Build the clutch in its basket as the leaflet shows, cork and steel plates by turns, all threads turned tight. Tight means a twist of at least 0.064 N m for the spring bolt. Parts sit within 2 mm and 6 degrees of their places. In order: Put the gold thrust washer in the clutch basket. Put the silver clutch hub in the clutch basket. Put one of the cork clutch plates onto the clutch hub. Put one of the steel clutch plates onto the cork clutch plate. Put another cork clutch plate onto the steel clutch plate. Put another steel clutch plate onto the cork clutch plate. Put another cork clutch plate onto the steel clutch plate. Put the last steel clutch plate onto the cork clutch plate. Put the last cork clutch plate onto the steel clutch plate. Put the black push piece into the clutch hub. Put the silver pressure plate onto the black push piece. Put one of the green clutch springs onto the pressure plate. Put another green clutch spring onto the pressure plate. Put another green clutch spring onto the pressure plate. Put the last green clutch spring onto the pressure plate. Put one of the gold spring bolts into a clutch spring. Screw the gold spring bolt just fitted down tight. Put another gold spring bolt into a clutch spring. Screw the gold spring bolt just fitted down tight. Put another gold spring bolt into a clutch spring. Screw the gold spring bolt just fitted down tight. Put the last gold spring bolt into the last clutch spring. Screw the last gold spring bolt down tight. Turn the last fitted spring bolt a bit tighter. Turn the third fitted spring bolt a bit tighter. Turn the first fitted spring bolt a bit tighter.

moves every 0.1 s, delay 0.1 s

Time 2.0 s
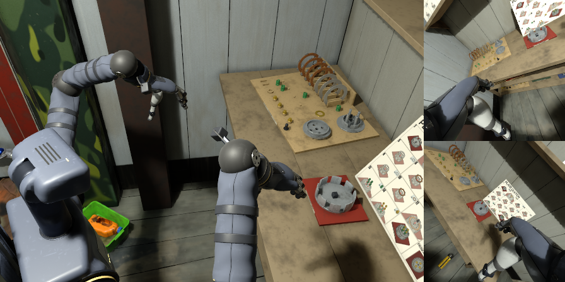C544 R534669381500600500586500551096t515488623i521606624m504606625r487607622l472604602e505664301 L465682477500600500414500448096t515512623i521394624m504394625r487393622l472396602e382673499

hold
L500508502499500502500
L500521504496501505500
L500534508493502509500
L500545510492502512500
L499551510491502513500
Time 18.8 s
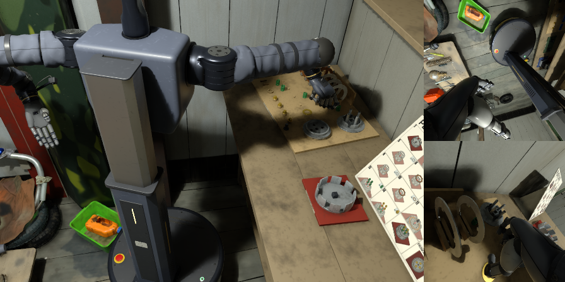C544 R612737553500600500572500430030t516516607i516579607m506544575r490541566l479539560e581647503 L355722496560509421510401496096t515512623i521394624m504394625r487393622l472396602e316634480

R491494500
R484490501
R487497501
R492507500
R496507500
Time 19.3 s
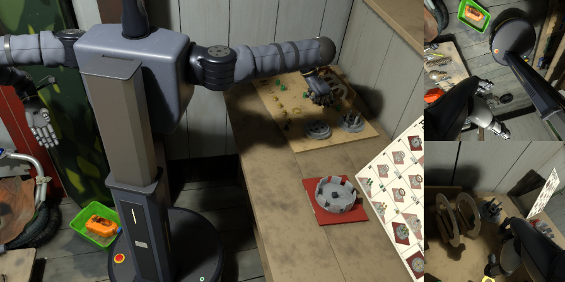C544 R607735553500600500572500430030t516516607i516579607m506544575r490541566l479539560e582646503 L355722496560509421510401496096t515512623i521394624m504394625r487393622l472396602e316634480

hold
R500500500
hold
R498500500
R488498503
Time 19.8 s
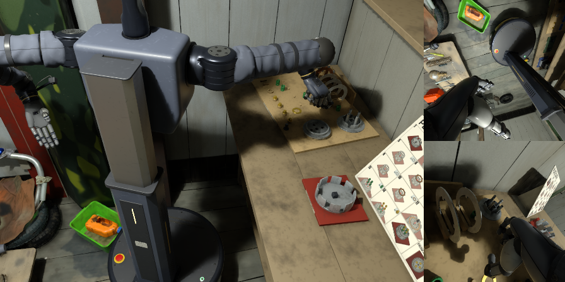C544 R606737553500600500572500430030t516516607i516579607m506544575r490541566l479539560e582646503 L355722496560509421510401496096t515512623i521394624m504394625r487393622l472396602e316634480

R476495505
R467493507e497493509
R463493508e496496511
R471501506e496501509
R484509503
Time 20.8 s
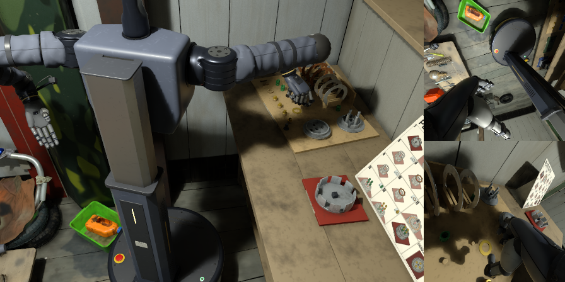C544 R588737557500600500572500430030t516516607i516579607m506544575r490541566l479539560e579646508 L355722496560509421510401496096t515512623i521394624m504394625r487393622l472396602e316634479

R501517500
R501520500
R500519500
R500516500
R500512500
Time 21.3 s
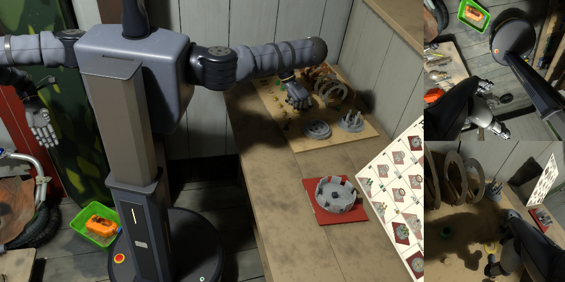C544 R588746557500600500572500430030t516516607i516579607m506544575r490541566l479539560e578651511 L355722496560509421510401496096t515512623i521394624m504394625r487393622l472396602e316634479

hold
R500502500
hold
hold
Rt501505499i501495500
hold
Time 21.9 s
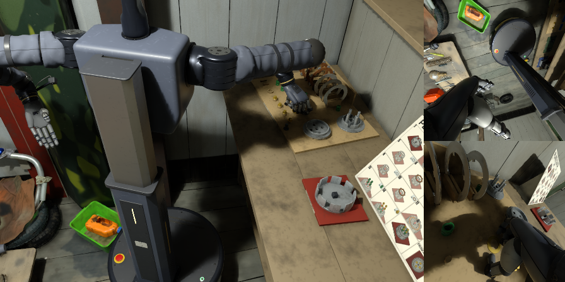C544 R588748557500600500572500430029t516517607i516578607m506544575r490541566l479539560e577652511 L355722496560509421510401496096t515512623i521394624m504394625r487393622l472396602e316634479

Rt501505500
Rt500503500i500496501
Rt500502500i500496501
Ri500496501
Rt500501500i500495500
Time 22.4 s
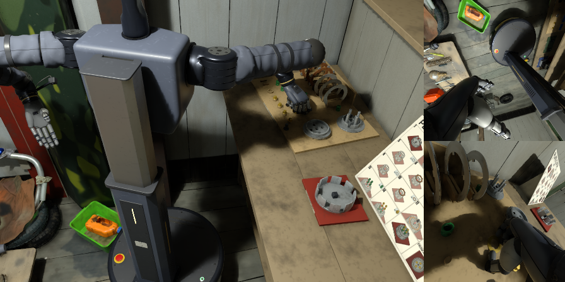C544 R588748557500600500572500430020t516522606i517572607m506544575r490541566l479539560e577652511 L355722496560509421510401496096t515512623i521394624m504394625r487393622l472396602e316634479

Rt500498500i500499500
Rt500501499i500497499m500500497r500500498l500500498
Rt500502499r500500497
Rt500504499i500496499m500500497l500500497
Rm500500497r500500497
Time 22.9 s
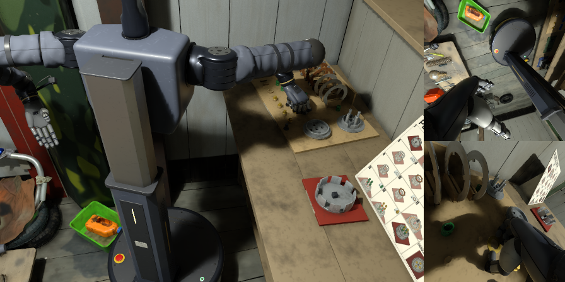C544 R588748557500600500572500430021t516522606i517571607m506544572r490541564l479539558e577652512 L355722496560509421510401496096t515512623i521394624m504394625r487393622l472396602e316634479

Rm500500497r500500497l501500498
Rm500500497r500500497l500501498
Rm500500497r500500497l500500498
R500499500m500500497l500500498
R500496500
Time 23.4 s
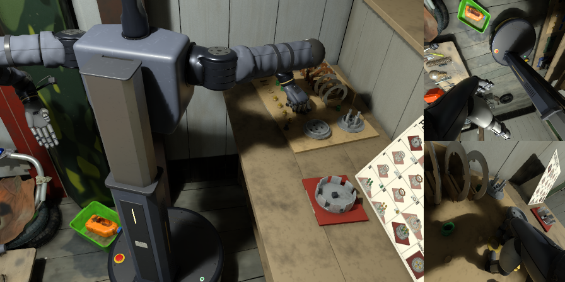C544 R588748557500600500572500431020t516522606i517571607m506544567r490540559l479540554e577652511 L355722496560509421510401496096t515512623i521394624m504394625r487393622l472396602e316634479

R500493500i501495499m500501498r499501498l500501498
R500490500
R500488500
R500486500
R500488500e502490497
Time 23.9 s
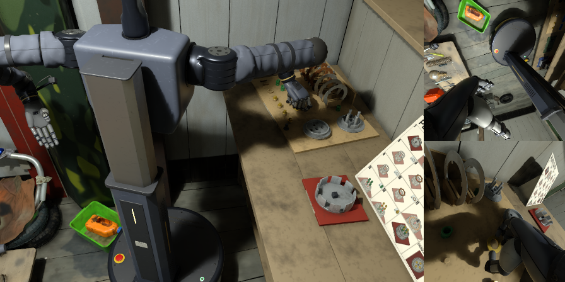C544 R588743557500600500572500430021t517522606i517571608m506545565r490541557l478541552e578650510 L355722496560509421510401496096t515512623i521394624m504394625r487393622l472396602e316634479

R500494500
hold
R500500500
hold
R501497494
R502493484500502500500
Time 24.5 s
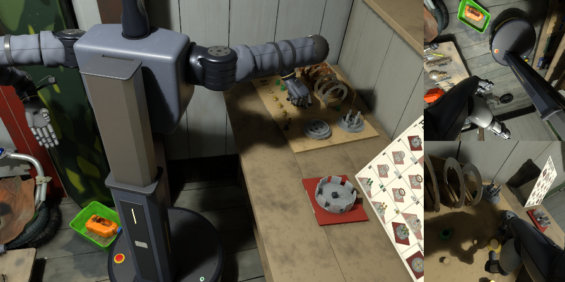C544 R588740557500600500572500431021t517522606i517571608m506545565r490541557l478541552e579647509 L355722496560509421510401496096t515512623i521394624m504394625r487393622l472396602e316634480

R504488472500503500500
R506483462500504499500
R507481456500504499500
R506482454499505499500
R506484453499505499500
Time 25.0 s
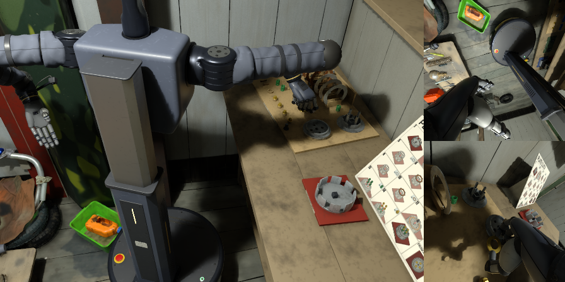C544 R591732538501600500567499426021t517522606i517571608m506545565r490541557l478541552e586643487 L355722496560509421510401496096t515512623i521394624m504394625r487393622l472396602e316634480

R507486453500504500500
R507488452500504500500
R507490451500504499500
R506492450499504499500
R506494450499504499500
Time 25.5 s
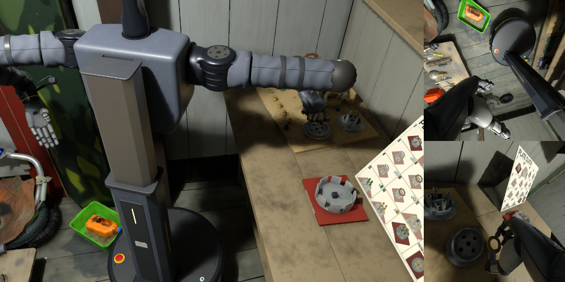C544 R595725511503600500561499421021t517522606i517571608m506545565r490541557l478541552e586644457 L355722496560509421510401496096t515512623i521394624m504394625r487393622l472396602e316634480

R506496450500504499500
R506499450500503500500e480504447
R506501449500503500500
R505503450500503500500
R504504450499503499500
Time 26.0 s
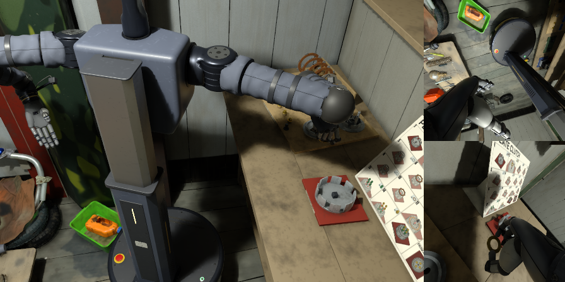C544 R598724486503600500556499417021t517522606i517571608m506545565r490541557l478541552e577645433 L355722496560509421510401496096t515512623i521394624m504394625r487393622l472396602e316634479

R504505450499503499500e472496463
R504506450500503500500
R504508450
R503509451500502500500
R503509454500503499500e473494477
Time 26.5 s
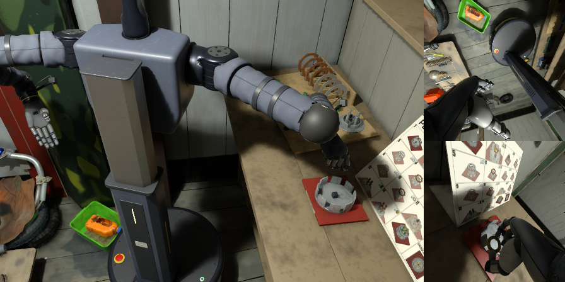C544 R600727457503600500552498415021t517522606i517571608m506545565r490541557l478541552e561641413 L355722496560509421510401496096t515512623i521394624m504394625r487393622l472396602e316634480

R502512465500502499500
R501517481
R501515492
R501507499
hold
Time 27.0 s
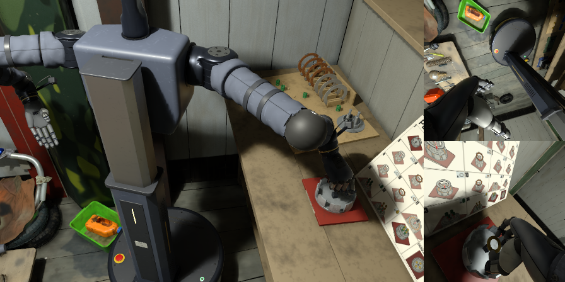C544 R601735441504600500550498413021t517522606i517571608m506545565r490541557l478541552e554641407 L355722496560509421510401496096t515512623i521394624m504394625r487393622l472396602e316634479

hold
R499500500
R499504500
R499510501
R499514501
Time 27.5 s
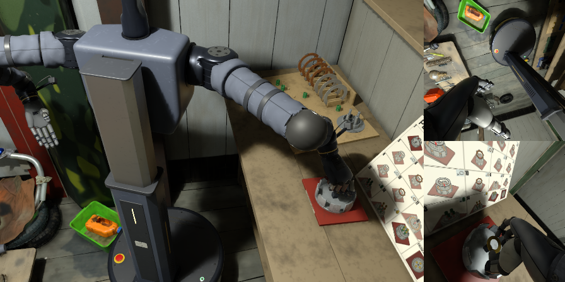C544 R601736442504600500550498413021t517522606i517571608m506545565r490541557l478541552e554641407 L355722496560509421510401496096t515512623i521394624m504394625r487393622l472396602e316634479

R500515501
R500512500
R500509500
R500507500
R500506500
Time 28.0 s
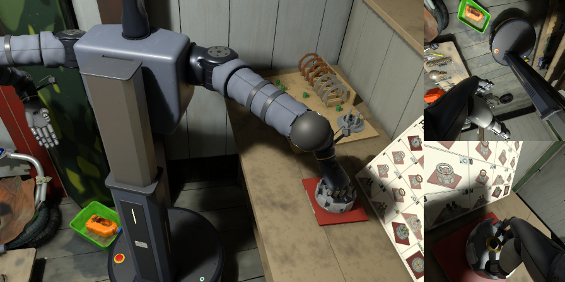C544 R601743442504600500550498413021t516522606i517571608m506545565r490541557l478541552e557644410 L355722496560509421510401496096t515512623i521394624m504394625r487393622l472396602e316634479

R500506500
Rt500502500r500501500
hold
hold
Ri500496499
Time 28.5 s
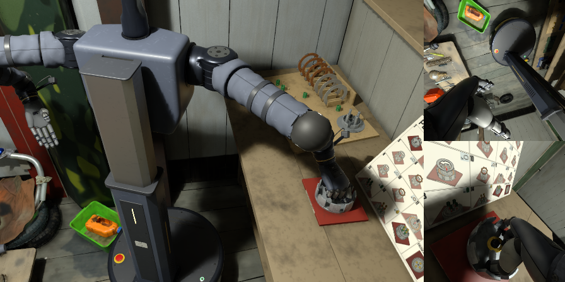C544 R601744442504600500550498413021t516522606i517571607m506545565r490542557l478541552e558644410 L355722496560509421510401496096t515512623i521394624m504394625r487393622l472396602e316634479

Rt500501500i500499500
Rt500499500i500501500
Rt500498500i500502500
Rt498496500i500503500
Rt499495500i500504500
R499501500t499493501i499506500m500499504r500498503l500499503
Rt499492502i498507501m500499507r500497504l500499504
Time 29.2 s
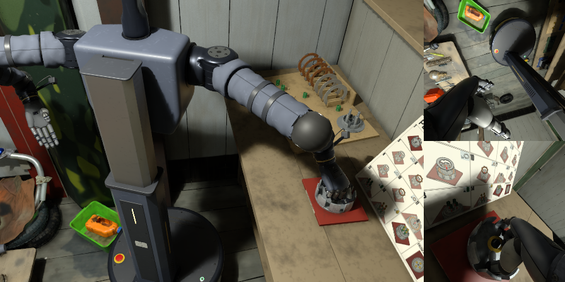C544 R601745442504600500550498413023t516521606i517573607m506545565r490542558l478541552e558645411 L355722496560509421510401496096t515512623i521394624m504394625r487393622l472396602e316634479

Rt499491501i498508501m500499507r500499506l500499503
Rt499490501m500500505
R499499500t499489501i499508501r500501503l501500502
R499492500t498487500r500500502
R499483500t498486500i499509500m500500501r500500502
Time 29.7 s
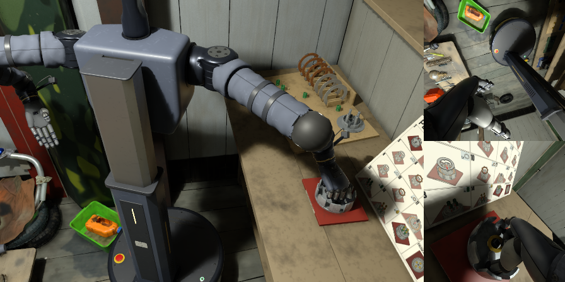C544 R601745442504600499550497413024t517521608i516575608m506544573r490540564l478539556e558645411 L355722496560509421510401496096t515512623i521394624m504394625r487393622l472396602e316634479

R499474501t498486499i499507500l500500502
R499470502e486488489
R499472501t500497498i500498500e487492491
R500478500t502506499i501495500
R501488499t502507499i501495500
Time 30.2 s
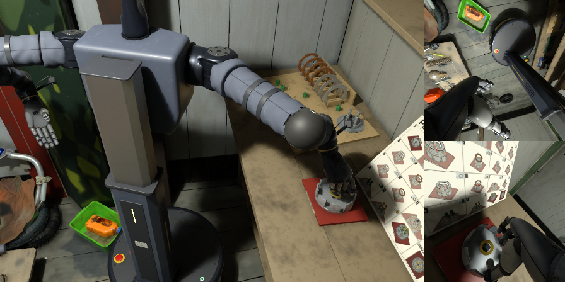C544 R600730442504600500550498413039t514509608i515583608m506544574r490540566l478539559e552639406 L355722496560509421510401496096t515512623i521394624m504394625r487393622l472396602e316634479

R501496499t501505499
hold
hold
Rt500504499i500496500
Rt500505499i500495500
